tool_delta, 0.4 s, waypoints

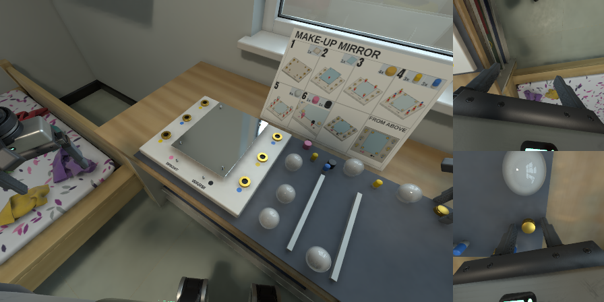R 554 485 190, 1 100 0, 37 0 93, 46. L -364 353 214, 0 100 0, -84 0 -55, 104. Base. Head 5 52. Camera 509, 0 79 62, 100 0 0

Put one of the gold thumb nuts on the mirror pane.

R500500500501500500454 L500499499501500500500 B500500500 E499499
